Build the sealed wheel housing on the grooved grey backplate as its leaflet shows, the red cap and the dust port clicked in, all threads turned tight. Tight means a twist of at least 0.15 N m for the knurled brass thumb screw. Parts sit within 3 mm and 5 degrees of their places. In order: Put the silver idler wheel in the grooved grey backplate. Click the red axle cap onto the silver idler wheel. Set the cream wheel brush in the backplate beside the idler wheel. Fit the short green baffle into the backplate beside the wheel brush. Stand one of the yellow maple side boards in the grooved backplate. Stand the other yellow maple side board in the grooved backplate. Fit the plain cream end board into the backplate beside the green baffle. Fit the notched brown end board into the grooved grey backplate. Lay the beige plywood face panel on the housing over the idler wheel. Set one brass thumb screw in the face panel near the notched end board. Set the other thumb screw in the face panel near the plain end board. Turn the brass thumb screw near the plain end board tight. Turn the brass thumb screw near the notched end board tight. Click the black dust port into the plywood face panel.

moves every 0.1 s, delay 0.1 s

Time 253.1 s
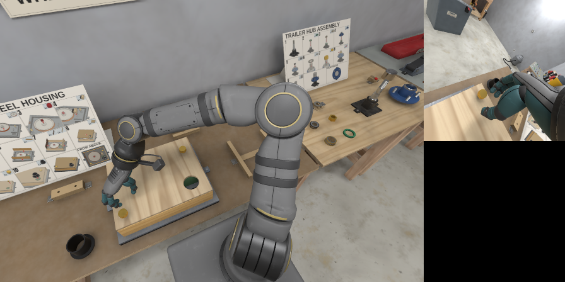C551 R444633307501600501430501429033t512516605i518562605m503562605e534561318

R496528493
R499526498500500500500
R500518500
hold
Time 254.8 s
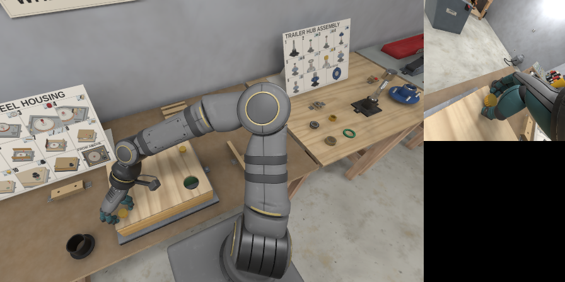C551 R441645302500600500431500427032t512517605i518562605m503562605e528564322

R500499501500448500500
R500499500500436500500t500498500
R500500501500430500500
R500500500500428500500
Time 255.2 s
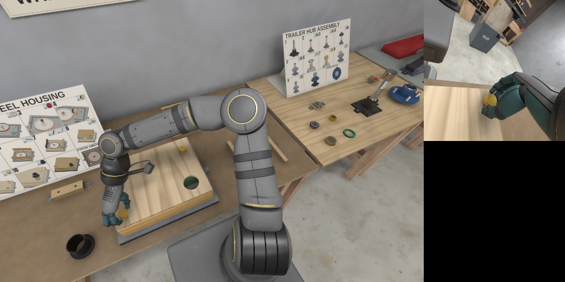C551 R441644302500600500478500402030t513518604i518561605m503561605e521573329

R501500501500427500500
R501500500500427499500
R501499500500427499500
R500499500500427499500e455515482
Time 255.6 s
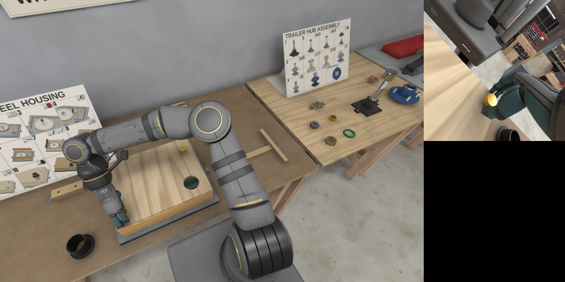C551 R441645302499600500553500415030t513518604i518561605m503561605e504582329

R501499500501427500500
R501499500501427500500e472497478
R501498500501430500500
R500498500501448499500
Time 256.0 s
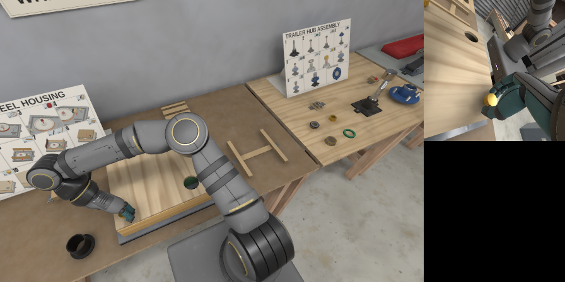C551 R442645302499600500597501477030t513518604i518561605m503561605e492586324

hold
hold
hold
hold
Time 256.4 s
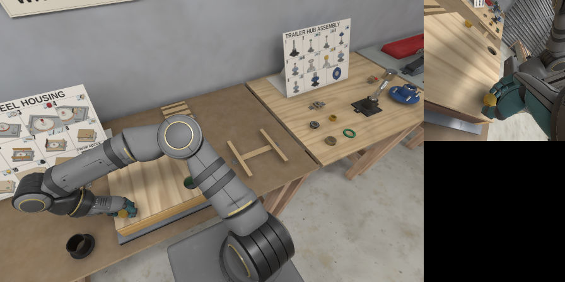C551 R441644302500600501599500512030t513518604i518561605m503561605e488583320

hold
R501499501499501500500t500503500i500498500m500497500
R501499501499502500500t500505500i500495500m500495500
R501499501500504500500m500495500
R501500500500506500500t500504500i500495500m500495500
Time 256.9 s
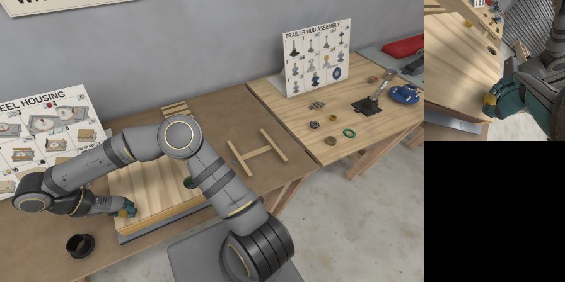C551 R441644302500600500599500512024t513521604i518558605m503557605e488583320

R501500500500512500500t500499500m500498500
R501500500500520501500t501509498i499494499m500498499
R501500501500535501500t502519494i499489496m500496498
R501500501500550500500t503526490i499484494m500493497
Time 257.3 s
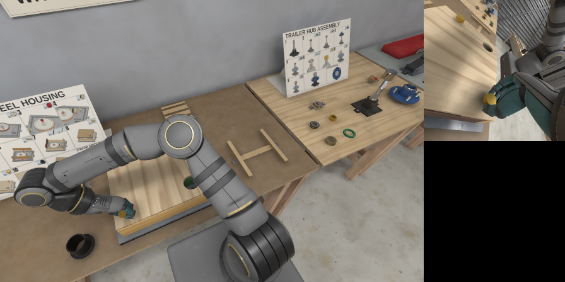C551 R441644302500600500600500498019t512523604i518555605m503554605e489583320

R501499501500561500500i499485494
R501499500500567500500t504525490i499484494m501493497
R502499500500569500500
R502499500499569500500
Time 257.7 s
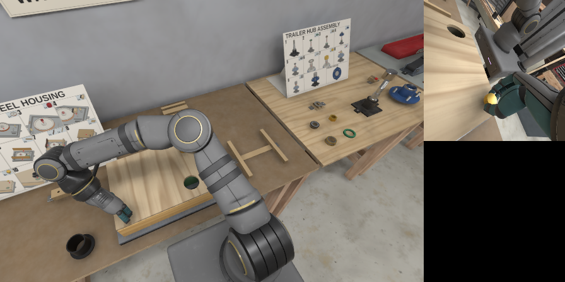C551 R441644302500600501580501440017t511524604i518554605m504553604e494583324

R502499500499569500500t505525490
R502499500499569500500
R501499500499570500500
R501499500499570500500
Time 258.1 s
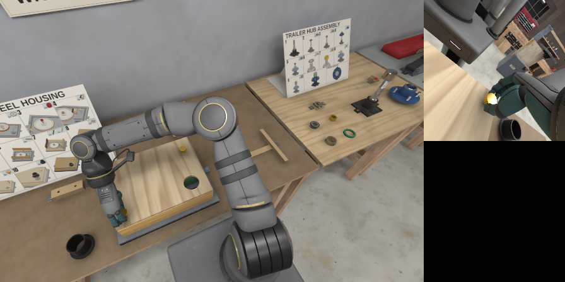C551 R441644302500600501519501402017t511524604i518554605m504553604e507578328

R502499500499570500500
R502499500500569500500
R502499499500569500500
R501499499500569500500
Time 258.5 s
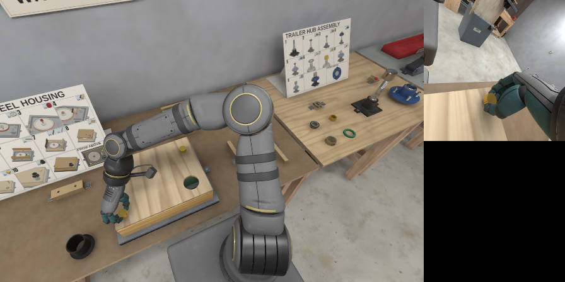C551 R441644302501600500447501415017t511524604i518554605m504553604e522567324

R501499499500569501500t506526490i499484494m500494498
R501499499500566501500
R501500500500549501500
R501500500500529500500
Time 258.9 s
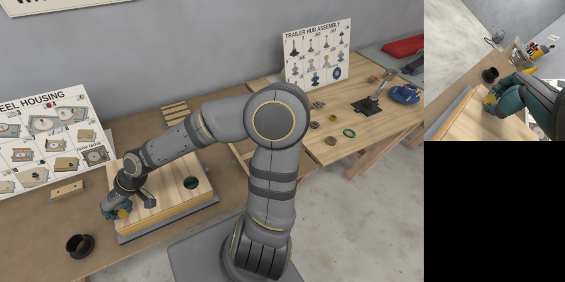C551 R441644302500600500404500471017t511524604i518554605m504553605e529553307

R501500500
Rt507525490
hold
Rt507522492i499486495
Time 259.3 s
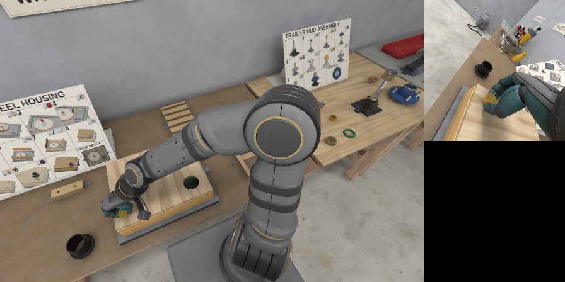C551 R441645302500600500401500488017t511524604i518554605m504553605e528549298

Rt505518494i499488496m500496498
R501500499500499500500t502506499i499496499m500498500
R501500499500497500500t499500500i500501500m500501500
R501500499500492500500t500499500i500501500m500501500
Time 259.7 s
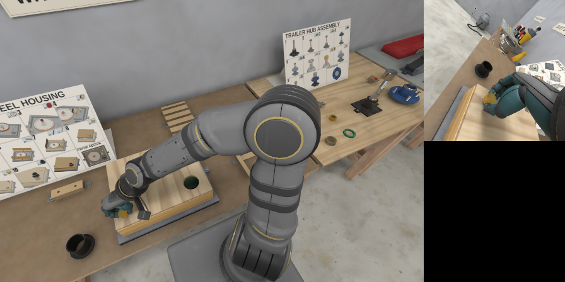C551 R441644302500600500401500488018t512523604i518555605m503554605e528549298

R501500499500484500500t500499500i500501500m500502500
R500499500500467500500t500498500i500502500m500502500
R500499500500450500500t501495500i500505500m500505500
R500500501500437500500t502495500m500505500
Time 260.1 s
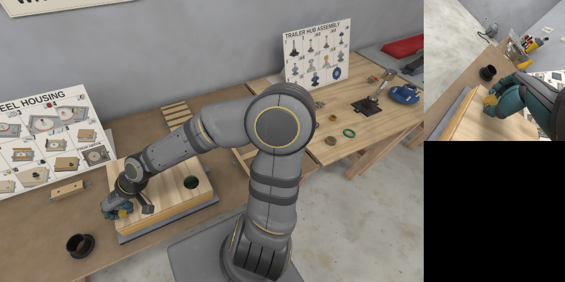C551 R441644302500600500405500468023t511521604i518558605m503556605e529551304

R501501502500430500500t501497500i499502500
R501501502500428500500t501499500
R502501502500427500500
R502501501500427500500t500501500
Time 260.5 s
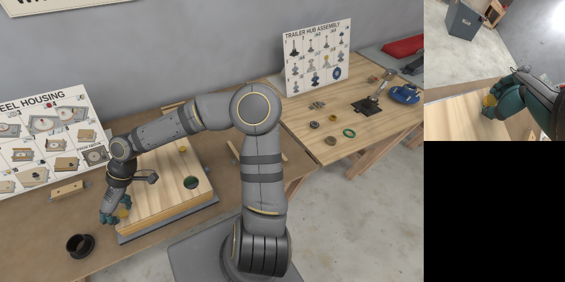C551 R441644302500600500451500413031t512517604i518561605m503561605e525565322

R502501501500427500500
R501500501500427499500
R501499500500427499500
R501499500501427499500
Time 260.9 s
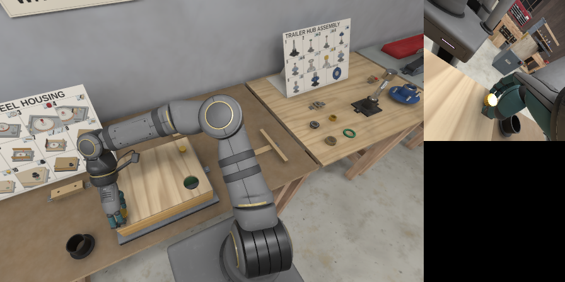C551 R441645302499600500527500404030t512518604i518561605m503561605e510577329

R501499500500427499500
R501499500500427500500
R500498500500431500500
R500498500501449500500
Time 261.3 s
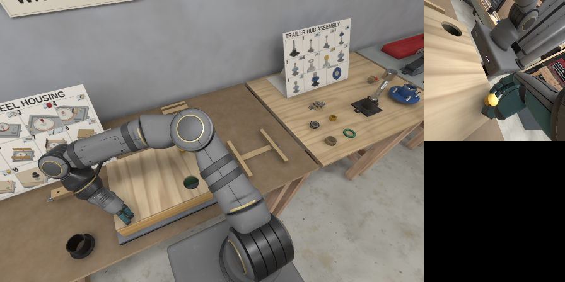C551 R442645302500600500587500451030t512518604i518561605m503561605e495583325

R500497500501470500500
R501498500
hold
hold
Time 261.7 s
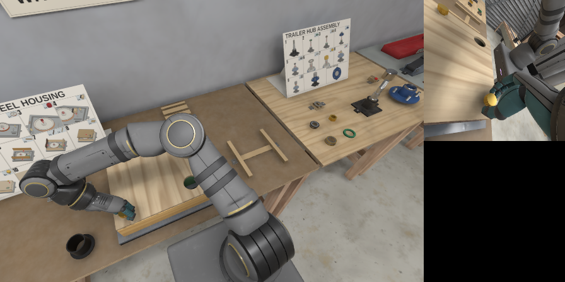C551 R441644302500600500599500484030t512518604i518561605m503561605e490583321

hold
R501500500500501500500t500503500i500497500m500497500
R501500501500503500500t500505500i500495500m500495500
R501500501500504500500t500505500i500495500
R501499501500506500500t500504500i500495500m500495500
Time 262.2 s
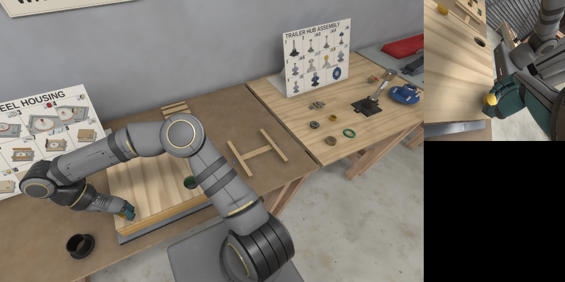C551 R441645302500600500599500483023t512521605i518557605m503557605e490583321

R501499501500511500500t501504499i500498499m500499499
R501499500500520500500t502514496i500492497m500497498
R501500500500537500500t503523492i499486495m500495498e513502511
R501499501500553500500t503525490i499484495m500494498
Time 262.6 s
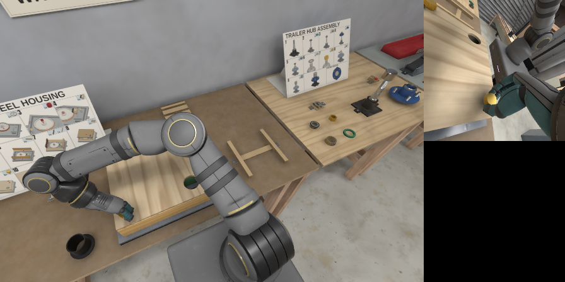C551 R441645302500600501595500470018t512523604i518555605m503554604e491583322

R501499501499566500500t504525490i499484494m501494498
R501499500499572500500i500483494
R502499500499575500500
R502499500500575500500m500494498
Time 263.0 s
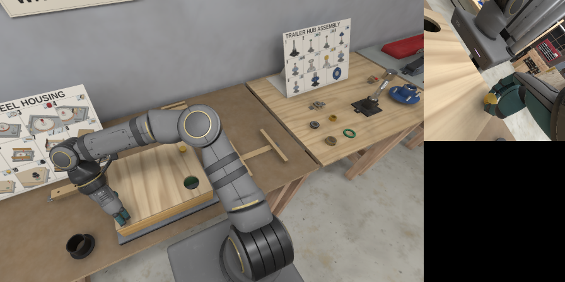C551 R441645302500600501556501417017t511524604i519554605m504553604e499582326

R502499500499575500500
R501499500499575500500t507525490i497485494
R501499500499575500500
R501499500499575500500t509525490
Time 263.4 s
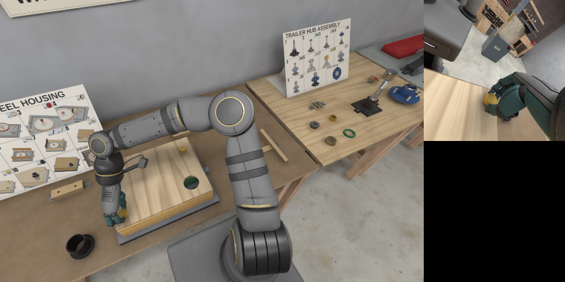C551 R441645302500600501481501402016t509525604i518554605m503553604e515573328

R501499500500575500500
R501499499500575501500
R501499499500575501500
R501499499500572501500
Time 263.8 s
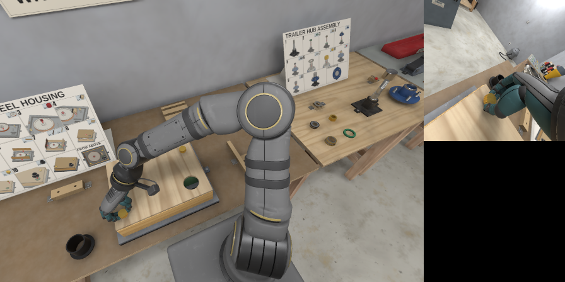C551 R441645302501600500416501445017t512524604i517554605m503552604e528559316

R502500500500553500500
R501500500500532500500
hold
hold
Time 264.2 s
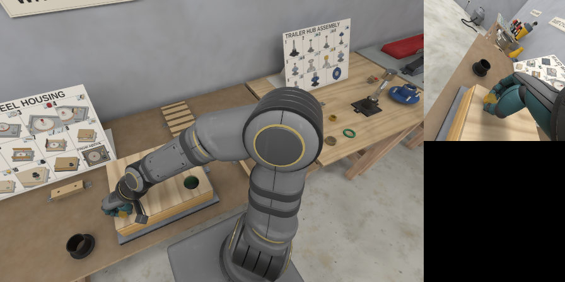C551 R441645302500600500400500497017t512524604i517555605m503553604e527548295

hold
hold
R501499499500498500500t503519493i500487496m500496498
R501499499500496500500t501507498i500495499m500499499
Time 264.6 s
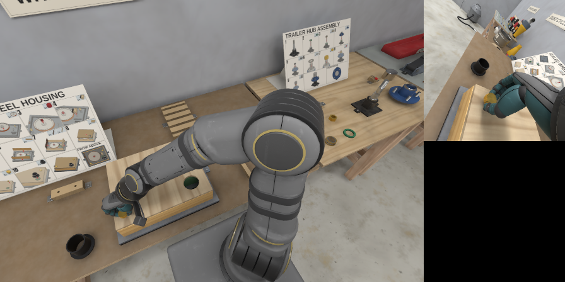C551 R441645302500600500400500500017t513524604i517555605m503553604e527548293

R501499499500492500500t500499500i500501500m500501500
R500499499500484500500i500501500m500501500
R500499499500468500500t500498500i500501500m500502500
R500499500500450500500t500498500i500502500m500502500
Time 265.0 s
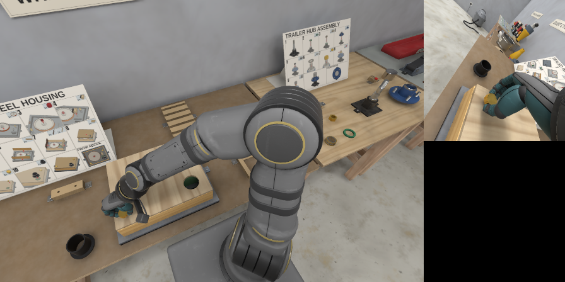C551 R441645302500600500401500490021t512522604i517557605m503555604e527549296

R500500501500437500500t501495500i500504500m500504500
R501501502500430500500i500503500m501504501
R501502502500428500500t500496500i501501500
R501501502500428500500t500499500m500502501
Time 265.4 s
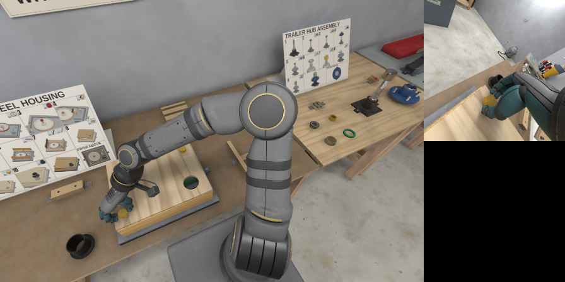C551 R441644302500600500427500432029t513518604i517561605m503559605e528559316

R502501501500428500500m500501500
R502501501500427499500t500501500m500501500
R502500500500427499500
R501500500500427499500
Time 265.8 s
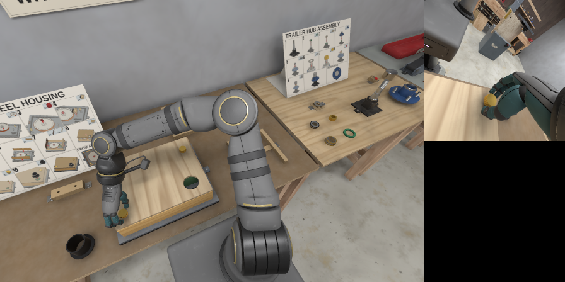C551 R441645302499600500495500400030t513517604i518560605m503560605e517574329

R501499500500428499500
R501499500500428499500
R501498500500428500500
R500498500500431500500
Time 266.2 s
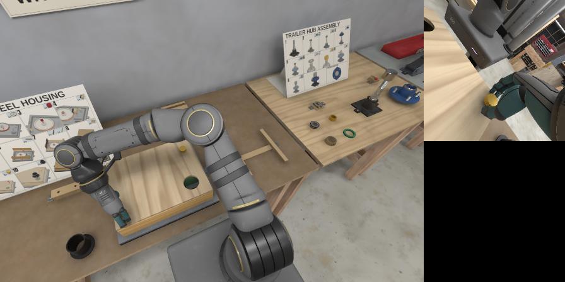C551 R442645302500600500567500425030t513518604i518560605m503560605e500582328

R500498500500449500500
R500498500501470500500
hold
R501499500501496500500
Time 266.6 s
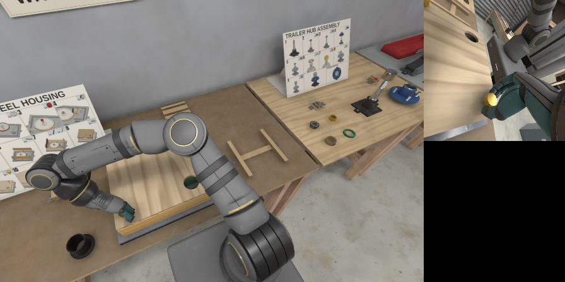C551 R441645302500600500595500470030t513518604i518560605m503560605e491584323

hold
hold
R501499501500501500500t500502500i500497500m500497500
R501499501500502500500t500505500i500495500m500495500
R501499501500504500500i500495500m500495500
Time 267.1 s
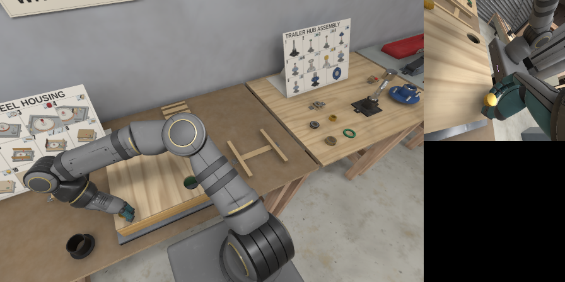C551 R441645302500600500596500471029t513518604i518560605m503560605e491584322

R501499500500506500500t500504500i500495500m500495500
R501499500500512500500t500499500i500498500m500498500
R501499500499520500500t500507498i500495498m500499499
R501500501500536501500t501515496i499491497m500497498
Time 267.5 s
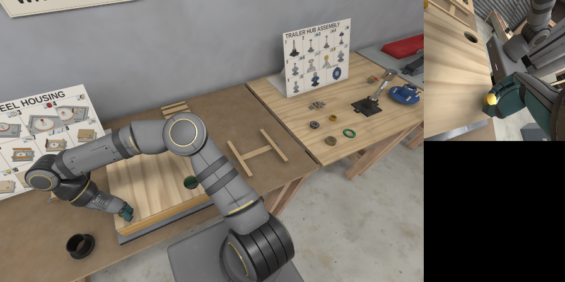C551 R441645302500600501594500466021t513521605i518555606m503554605e491584323

R501500501500550501500t502519494i499488496m500495498
R501499500500562500500e536491517
R501499500499567500500t503519494i499487496m500495499
R501499500499569500500t503522493i499485495m501494498
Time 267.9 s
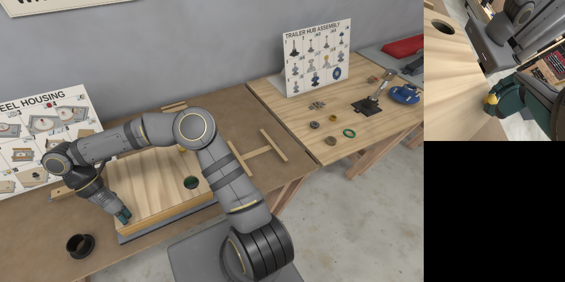C551 R441645302500600501570501429017t512524604i518554605m503553604e497582326

R501499500499569500500t503520493i499487495m501495498
R501499500499570500500t503518494i499489496m500496498
R501499500499570500500t503520493i499487496m500495498
R501499500500570500500t504523492i500485495m500494498
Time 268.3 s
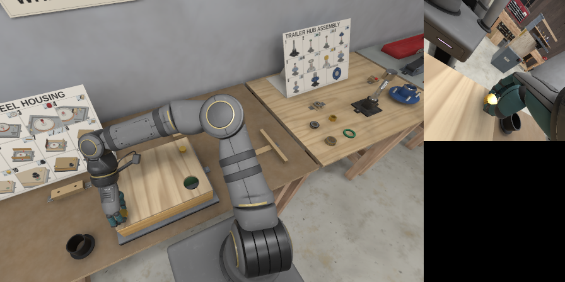C551 R441645302500600501504501400017t512523604i517554605m504553604e512576329

R500499500500569500500t504525490i500483494m501493497
R501499500500569500500
R501499500500569501500i498484494
R501499500500570501500t505525490m500493497
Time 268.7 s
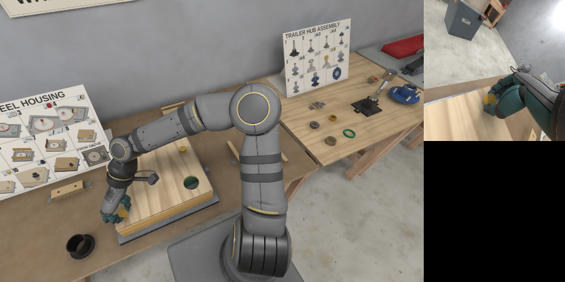C551 R441645302501600500435501424017t512524604i519553605m504553605e526564321

R501500500500566501500
R501500500500549500500
Rt505523491i499485494
R501500500500512500500
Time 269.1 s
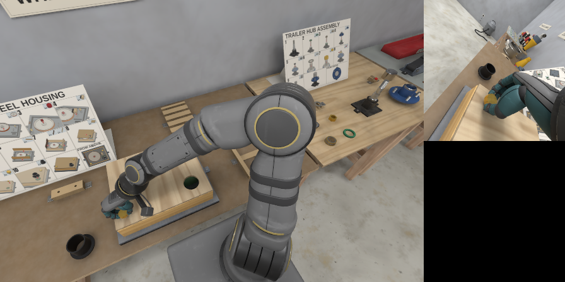C551 R441645302500600500401500484017t512524604i518554605m503553605e528550301

Rt505521492m500493497
Rt504518494i499486495m500495498
Rt504517495i499487496
R501499500500499500500t503514496i500489497m501496499
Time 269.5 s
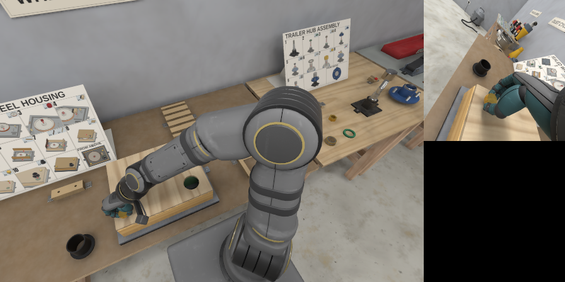C551 R441645302500600500400500495017t513524604i517555605m503553604e527548296

R501499500500498500500t501505499i500496499m500499500
R501500500500496500500t500499500i500501500m500501500
R501500500500492500500
R500500500500484500500t500498500i500501500m500502500
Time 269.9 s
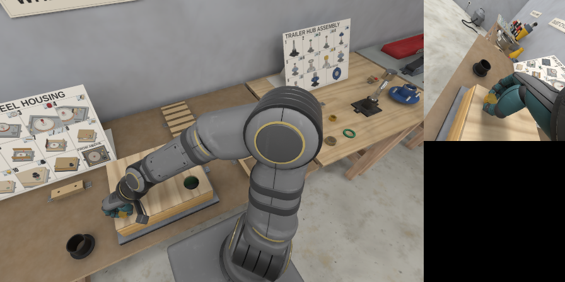C551 R441645302500600500400500494019t513523604i518556606m503554605e528549297

R500499500500467500500t500498500i500502500m500502500
R500499500500450500500t500495500i500504500m500505500
R500499501500437500500i500503500m500505500
R501501502500430500500
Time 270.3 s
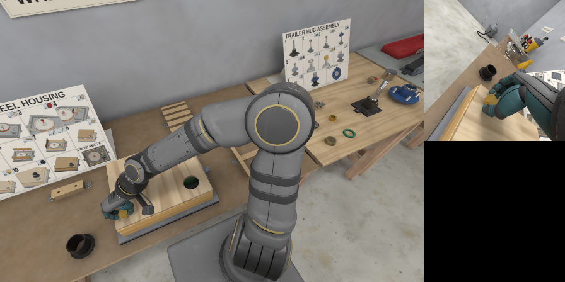C551 R441645302500600500406500467025t513520604i518559606m503557605e529553308

R501501502500428500500t500499500m501501500
R501502502500427500500m501500500
R501501501500428500500
R501501501500428499500
